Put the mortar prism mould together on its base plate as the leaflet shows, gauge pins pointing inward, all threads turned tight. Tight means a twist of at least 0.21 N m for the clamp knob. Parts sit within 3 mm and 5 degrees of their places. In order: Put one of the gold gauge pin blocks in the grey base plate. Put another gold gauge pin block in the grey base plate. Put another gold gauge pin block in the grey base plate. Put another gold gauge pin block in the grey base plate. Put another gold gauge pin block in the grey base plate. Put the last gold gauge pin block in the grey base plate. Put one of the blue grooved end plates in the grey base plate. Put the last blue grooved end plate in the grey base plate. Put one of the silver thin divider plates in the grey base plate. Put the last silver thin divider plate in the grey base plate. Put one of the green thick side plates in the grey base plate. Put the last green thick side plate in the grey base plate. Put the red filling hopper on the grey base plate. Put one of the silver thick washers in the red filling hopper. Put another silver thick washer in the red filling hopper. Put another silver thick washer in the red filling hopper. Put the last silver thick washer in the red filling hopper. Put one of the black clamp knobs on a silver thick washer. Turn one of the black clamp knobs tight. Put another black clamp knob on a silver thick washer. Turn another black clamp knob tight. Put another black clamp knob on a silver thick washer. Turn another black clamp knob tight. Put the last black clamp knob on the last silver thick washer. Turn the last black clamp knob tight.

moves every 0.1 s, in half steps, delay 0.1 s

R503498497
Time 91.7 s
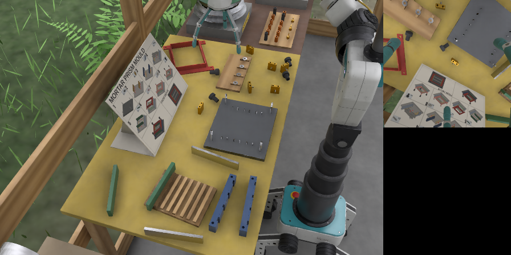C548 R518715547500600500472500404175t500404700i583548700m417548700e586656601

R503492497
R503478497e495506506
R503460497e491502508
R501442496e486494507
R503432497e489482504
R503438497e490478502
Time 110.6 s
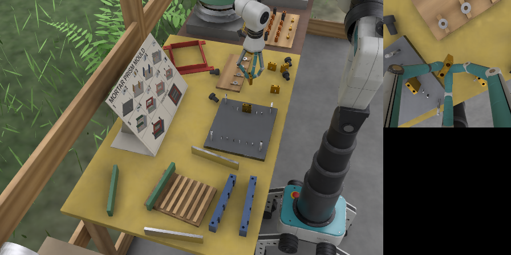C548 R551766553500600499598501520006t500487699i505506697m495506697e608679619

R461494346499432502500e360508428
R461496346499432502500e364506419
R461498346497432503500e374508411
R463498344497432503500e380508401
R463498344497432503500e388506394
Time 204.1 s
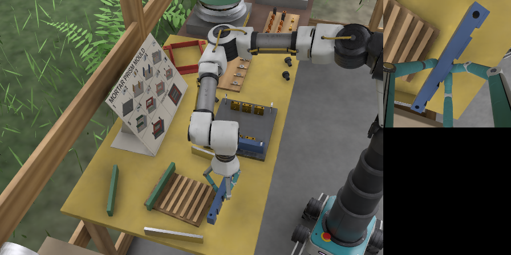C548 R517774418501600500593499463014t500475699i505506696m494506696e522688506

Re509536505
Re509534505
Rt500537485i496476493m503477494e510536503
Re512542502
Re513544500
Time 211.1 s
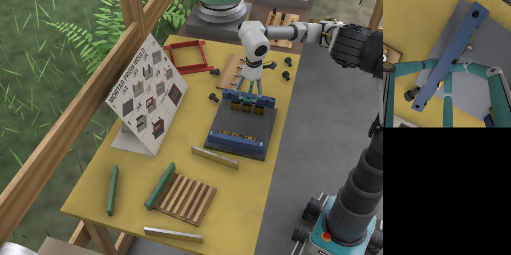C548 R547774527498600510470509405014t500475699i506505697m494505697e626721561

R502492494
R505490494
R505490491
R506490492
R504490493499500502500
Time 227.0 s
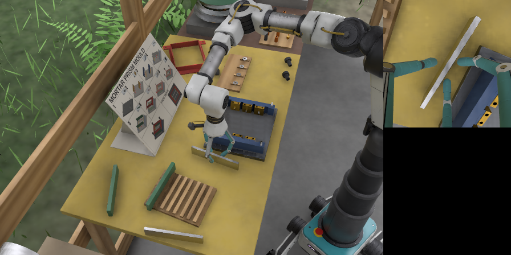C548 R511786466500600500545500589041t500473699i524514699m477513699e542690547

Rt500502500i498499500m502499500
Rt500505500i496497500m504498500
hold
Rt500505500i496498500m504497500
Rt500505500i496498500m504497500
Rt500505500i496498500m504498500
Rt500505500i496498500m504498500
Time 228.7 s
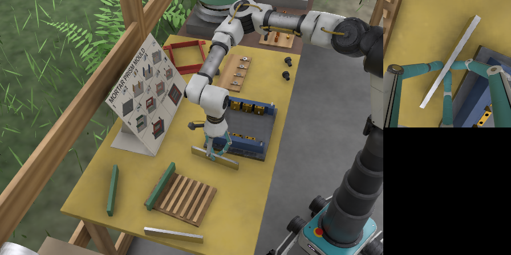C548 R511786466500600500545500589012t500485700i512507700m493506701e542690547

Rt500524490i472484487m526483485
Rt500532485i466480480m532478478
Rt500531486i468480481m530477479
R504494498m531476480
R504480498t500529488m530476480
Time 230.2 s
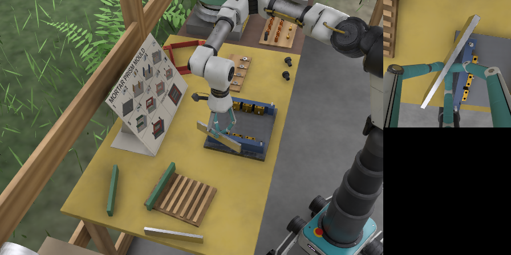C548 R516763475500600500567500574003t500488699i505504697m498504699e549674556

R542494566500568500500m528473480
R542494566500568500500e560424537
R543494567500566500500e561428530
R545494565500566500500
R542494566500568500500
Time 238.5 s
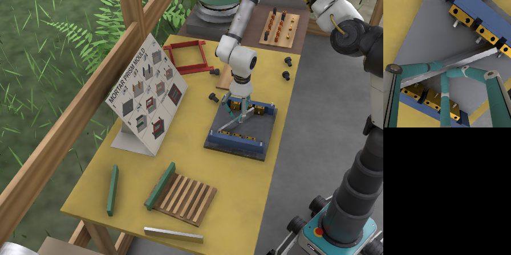C548 R535780507497600499597502475011t500484699i497507694m488502700e568648566

Rt500486501i521505504
Rt500494501i520504504m494506500
Rt500502500i516501502m499502499
Rt500505500i513499502
Ri511498502
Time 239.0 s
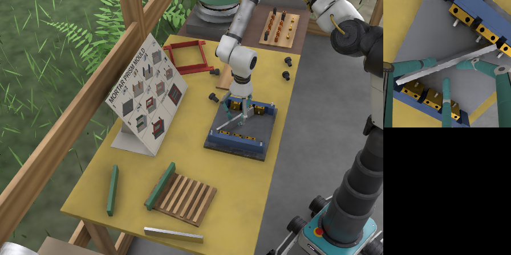C548 R535780507497600499597502475038t500472700i519515699m478512700e568648566

Ri506496501m503499500
Rt500508497i493491497m511495497
Rt500514495i484487494m517490494
Rt500514496m514492495
Rt500509499i494492499m505497499
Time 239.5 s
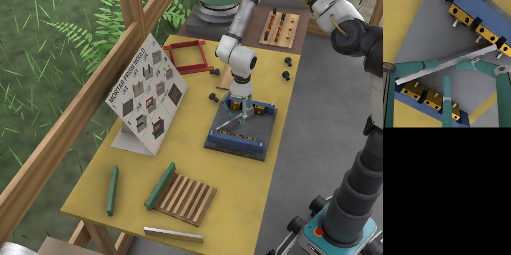C548 R535780507497600499597502474022t500478698i513512697m489506696e568648566

Rt500505500i503495502m498501502
R504496498t500502500i505497502m496502502
R503492500t500498501i510500503m491505503e506502505
R503488500t500493501i516504503m486508503
R503484500t500491502i518504504m486508503
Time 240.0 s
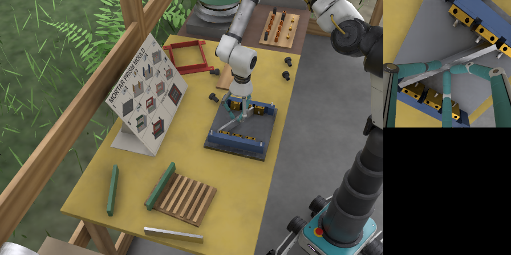C548 R535780507497600499597502475014t500481698i506510696m490505697e569648566

R503482500t500493501i517503503
R503482500i513500502
R500484500502508501500i511498501
R501490498500522500500i507498501
R499494494498540499500i498500500
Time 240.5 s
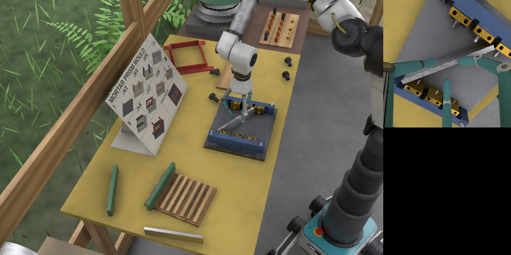C548 R535777507497600500596503474044t500472700i528514700m477513700e571646567

R498498496500554497500i495500500
R497498495500562497500
R498498496500566497500
R498498496500562497500i499500500
R497498497501554498500
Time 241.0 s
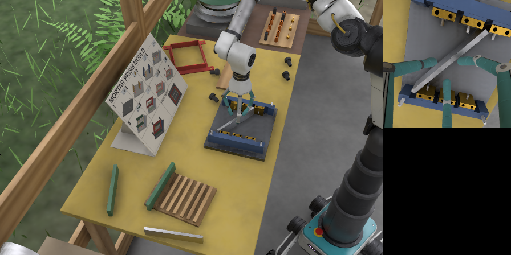C548 R535776507499600500581501441042t500472700i525514700m477513700e570647567

R500498497500540500500
R500498497500524500500
hold
hold
hold
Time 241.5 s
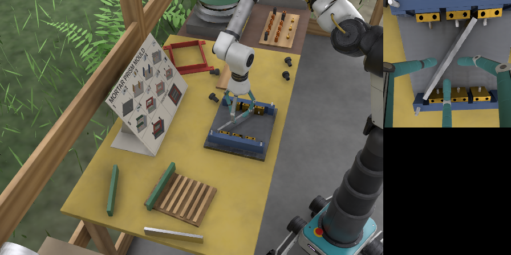C548 R534776507500600500562500422042t500472700i524514700m477513700e569647566

hold
R504510498
R504520498
R504530498
R504530498
R503522500
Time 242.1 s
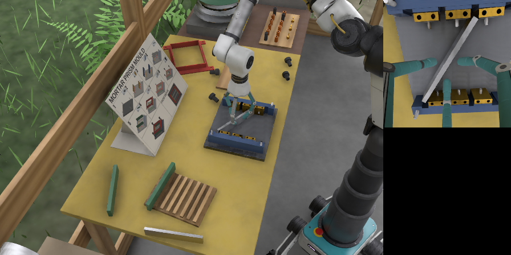C548 R534779506500600500562500421042t500472700i524514700m477513700e567649566

hold
R503502500
hold
hold
Rt500505500i495497500m505498500
hold
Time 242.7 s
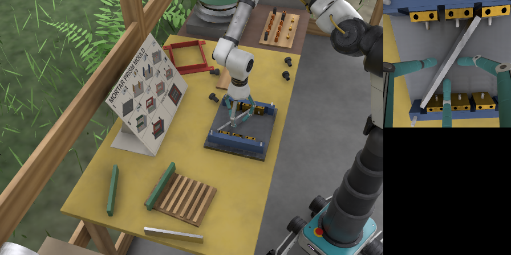C548 R534782507500600500562500421042t500472700i524514700m477513700e566651566

Rt500505500i495497500m505498500
Rt500505500i495497500m504497500
Rt500505500i495497500m504497500
Rt500505500i495497500m504497500
Rt500505500i495497500m504498500
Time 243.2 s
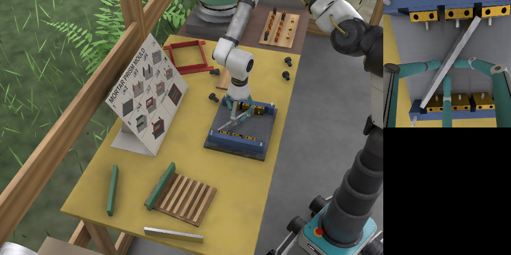C548 R534782507500600500562500421025t500481700i516509700m484509700e566651566

Rt500505500i495497500m504498500
Rt500505500i495497500m504498500
Rt500501500i494497500m504497500
Ri494496499m504497500
Ri494496499m500499500
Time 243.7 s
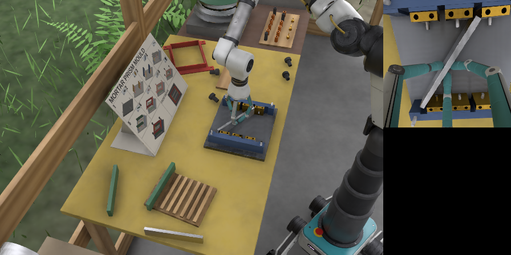C548 R534782507500600500562500421012t500486700i509506701m489507700e566651566

Rt500503499i498497499m502499499
Rt500514495i486491493m514491493
Rt500525490i474483485m528483486
Rt500532485i466477478m533478480
Rt500531486i468477480m531479482
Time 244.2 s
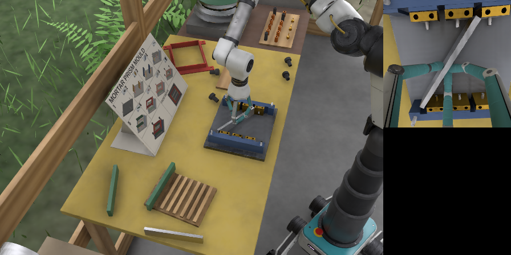C548 R534782507500600500562500421004t500487699i503505699m495505698e566651566

Rm529478482
Rt500529487i469476480m532479481
hold
R503488497
R503476497i467478479
R503454497e525482510
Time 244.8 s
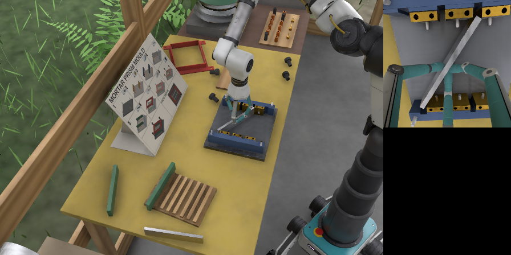C548 R534782507500600500562500421003t500488698i503505699m496505698e566651566

R504434498
R504428498
R504432498
R504448498
hold
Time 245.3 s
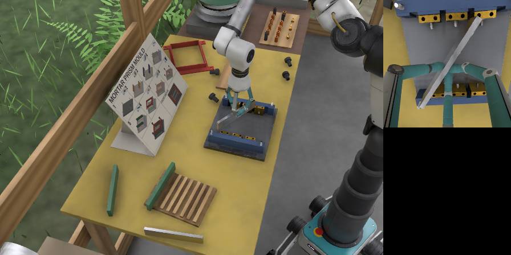C548 R534771507499600500562500421003t500488698i503505699m496505698e572645567

hold
hold
hold
R503492500500492500500
R503490500500482500500
R503488500500468500500
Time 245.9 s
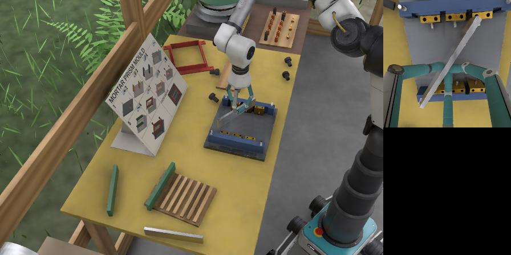C548 R534769507500600500563500422003t500488698i503505699m496505698e574644568

R503486500500456500500
R504486501500448500500
R506486499500444500500
R506488499500444500500
R506492499500448500500
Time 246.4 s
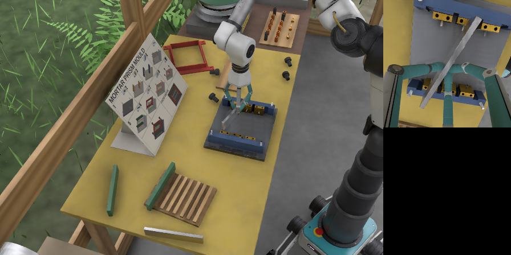C548 R534767507500600500583500444003t500488698i503505699m496505698e575643568

R504500501500460500500
R504506501500474500500
R503506500500486500500
hold
hold
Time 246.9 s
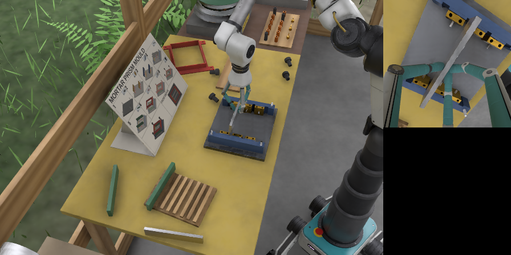C548 R535768507500600500595499469003t500488698i503505699m496505698e574643568

hold
R504498498497500503500
R504500498495500503500
R504502501492500504500
R504502501490500502500
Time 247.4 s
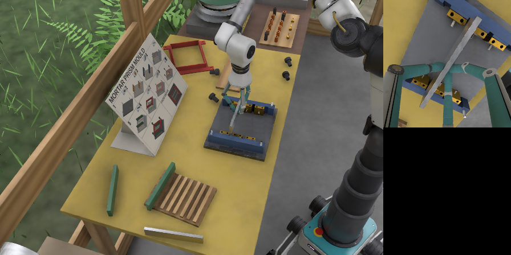C548 R535769507499600498595500469003t500488698i503505699m496505698e575643568

R504502501
R504502498
R501500498
R498500499
R501500498
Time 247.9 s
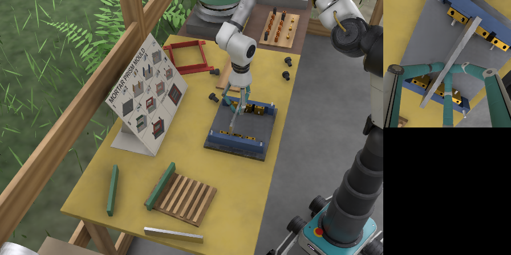C548 R535771507499600494595499470003t500488698i503505699m496505698e576643569

R505498497
R508498496
R509498495
R505498497
R501498498
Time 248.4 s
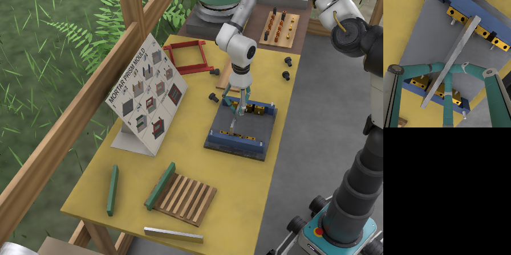C548 R535772507499600494595499469003t500488698i503505699m496505698e576643569

R497498500
R497498500
R502498501
R506498499
R509498502e504506501
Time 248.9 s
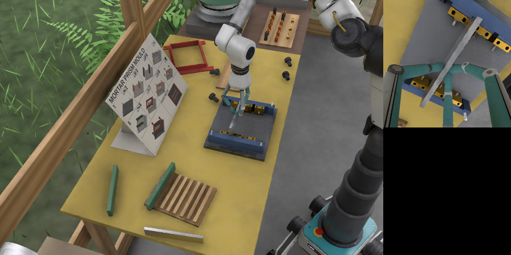C548 R535773507499600494595499470003t500488698i503505699m496505698e575644568

R510498503e507506504
R506498502503502500500
R502498501504502498500
R500500500506504499500
R498500499506504499500
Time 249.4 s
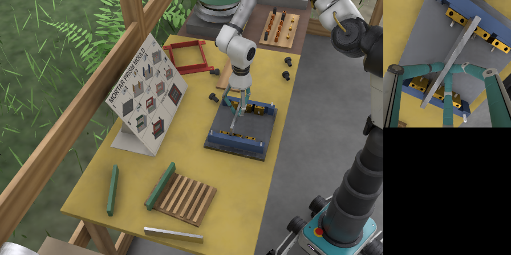C548 R535773508499600496595499469003t500488698i503505698m496505698e575644569

R501498498504502498500
R504496498503498500500
R507496498503494500500
R508496496502492501500
R507496498500496500500
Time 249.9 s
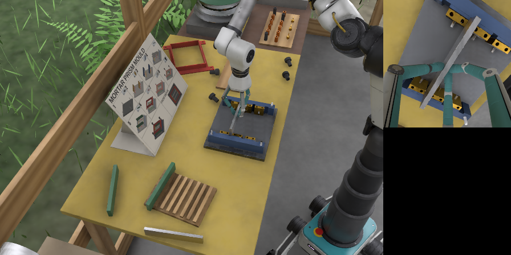C548 R535774508500600498595499470003t500488698i503505699m496505698e573646568

R503494497501502498500
R498494499501506498500
R498494499503508500500
R501496498502504501500
R504496498502498501500
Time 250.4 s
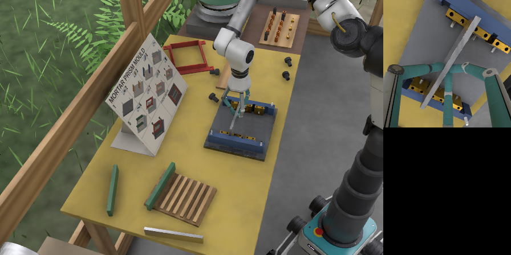C548 R535774508500600499595499468003t500488698i503505699m496505698e572646568

R508496496500494500500
R508494496501492498500
R505494497501496498500
R503494497503502500500
R500496497502506501500
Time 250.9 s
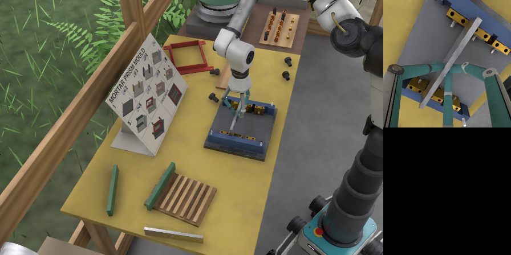C548 R535774507501600500596499471003t500488698i503505699m496505698e572647568

R500496497500508500500
R500498497500504500500
R503498497500498500500
hold
hold
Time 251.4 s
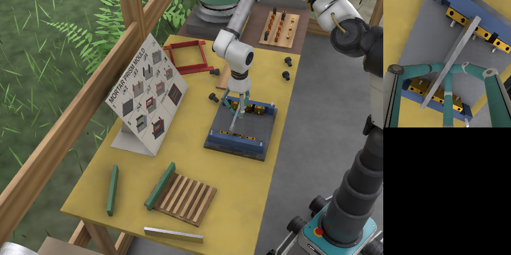C548 R535775507501600500595499469003t500488698i503505699m496505698e571647567

R504494498
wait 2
R504502498
R503512497501500498500
R501520498
R501524498
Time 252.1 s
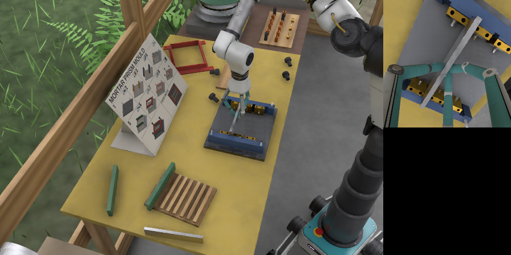C548 R535776507501600500595499469003t500488698i503505699m496505698e570648567

R504524498
R504522498
R504514498
hold
hold
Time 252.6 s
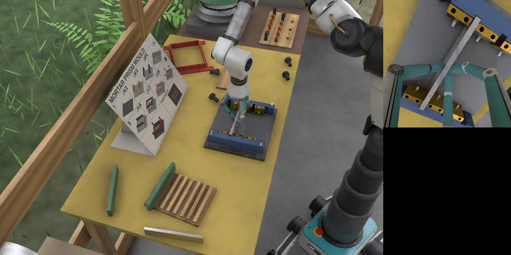C548 R535782507502600500595498469003t500488698i503505699m496505698e567651566

hold
R504498498t500522491i474483485m524484486
Rt500508497i491494496m509494496
Rt500499500i501500500m499500500
Rt500499500i501501500m499501500
Rt500499500i501501500m499501500
Rt500499500i501501500m499501500
R503498500t500495500i506503500m494503500
Rt500487500i514506500m487506501
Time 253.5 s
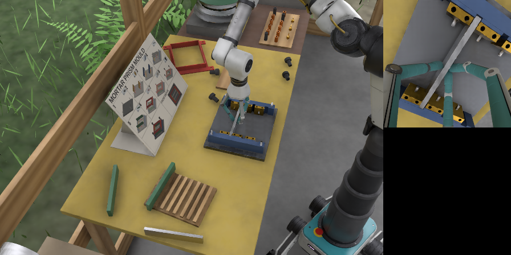C548 R535782507502600500595499469010t500484699i506507699m493507698e566652566

Rt500489500i514505500m488505501
Rt500495501m492503501
Rt500502500m496501500
Rt500503500m498500500
hold
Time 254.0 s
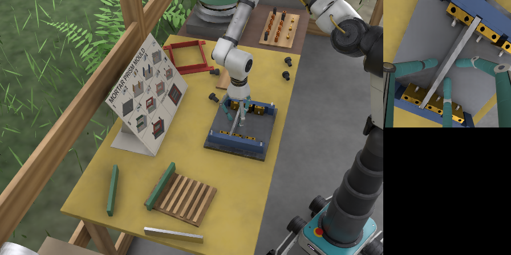C548 R535782507502600501595499469036t500475699i521512699m480512699e566652566

hold
R501478498
R499454494500498500500
R490428474500490500500
R478418445500478500500t500497500i503501500m497502500
R460436407500462500500
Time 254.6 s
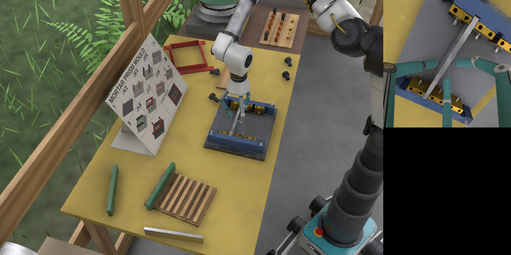C548 R534775505502600501596499472036t500476699i521512699m479512699e568649567

R443464378498450499500m498501500
R433486359498444499500
R429494353497442500500
R430496349499440502500
R432496350497440503500
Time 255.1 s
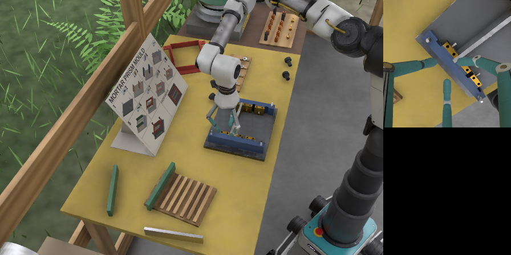C548 R521769480502600500600498508041t500473699i524513699m476514699e554667560

R432498350499440502500e414630387
R432498350499440502500
R432496350500438503500
R432496350499438504500
R432496350499438504500
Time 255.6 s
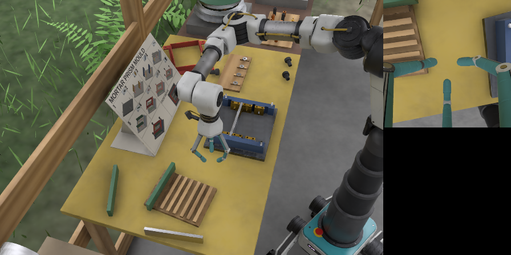C548 R506769449502600500587498550041t500473699i524513699m476514699e535694535

R433496351497440503500
R432496350499440502500
R432496350499440502500
R432498353499438504500
R434496354499438504500
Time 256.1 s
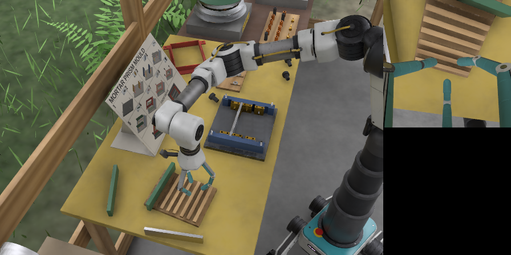C548 R491769417502600500557499582041t500473699i524513699m476514699e526703502

R437496362499442504500
R443496375497448503500
R454498402497458503500
R468496429497470503500
R482498462
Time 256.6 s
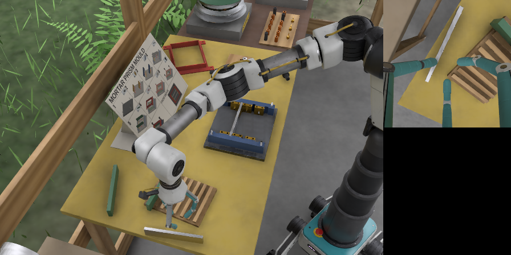C548 R479769391502600500523500597041t500473699i524513699m476514699e525699470

hold
hold
hold
R503496500
hold
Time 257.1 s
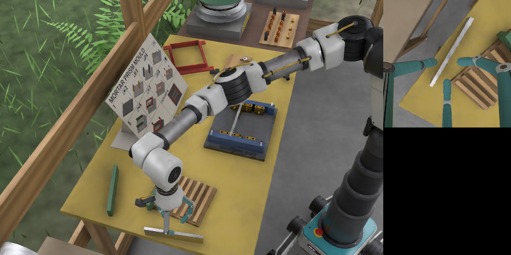C548 R477769388500600500518500598041t500473699i524513699m476514699e526697463

hold
R500512503
R499528504502498501500
R496548507
R495558506
R498558506
R500554503
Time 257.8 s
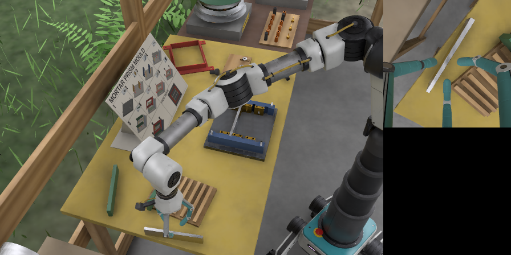C548 R476776388500600500517500599041t500473699i524513699m476514699e527700462

R502546501
R503540500
R503524500
hold
hold
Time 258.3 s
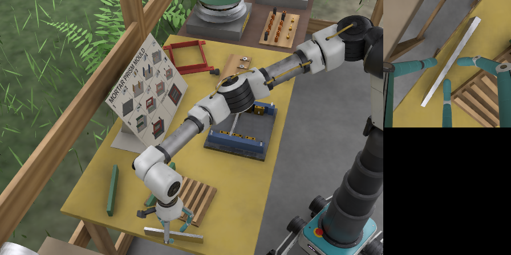C548 R475786389500600500517500599041t500473699i524513699m476514699e528703461

hold
R504498501
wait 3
R503496503
R505496504
hold
hold
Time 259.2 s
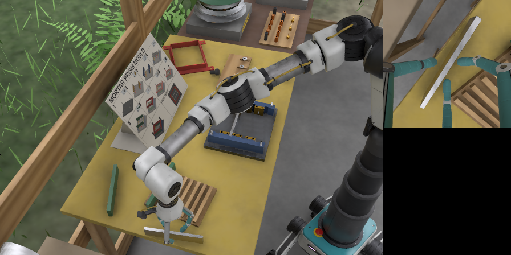C548 R475786389500600500517500599041t500473699i524513699m476514699e528704461

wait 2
Rt500504500i496498500m504498500
hold
Rt500504500i496498500m504498500
Rt500504500i496498500m504498500
Rt500504500i496498500m504498500
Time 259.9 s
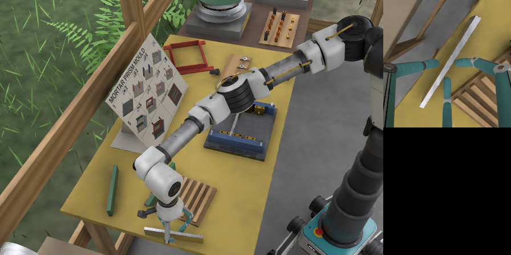C548 R475786389500600500517500599033t500477699i520511699m480512699e528704461

Rt500504500i496498500m504498500
Rt500504500i496498500m504498500
Rt500504500i496498500m504498500
Rt500504500i497498500m504497500
Rt500504500i497498500m504497500
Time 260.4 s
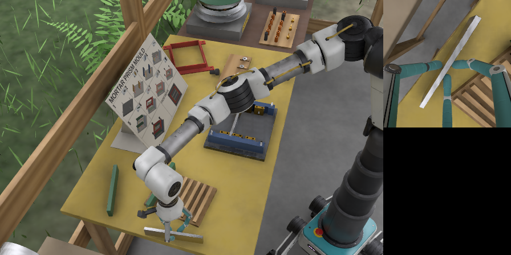C548 R475786389500600500517500599019t500484699i514508699m486508699e528704461

Rt500504500i497498500m504497500
Rt500499500i497498500m504498500
Ri496498500m499500500
Ri496497500
Ri496497500m498500500
